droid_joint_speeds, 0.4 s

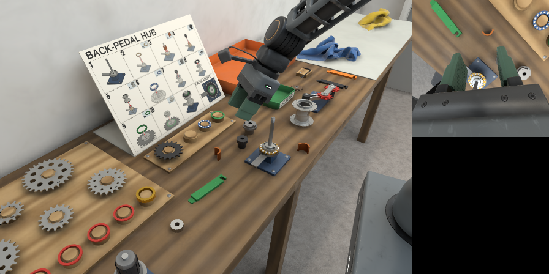R joints 24 16 118 44 41 82, 486 -94 156, 38 33 -86, 66 -75 0, 48. Torso joints 512. Camera 256 519 548, 38 -71 -59, -89 -46 -2

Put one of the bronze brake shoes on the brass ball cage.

[-0.25, 0.57, -0.28, -0.29, -0.37, 0.41, 0.57, 0.000]
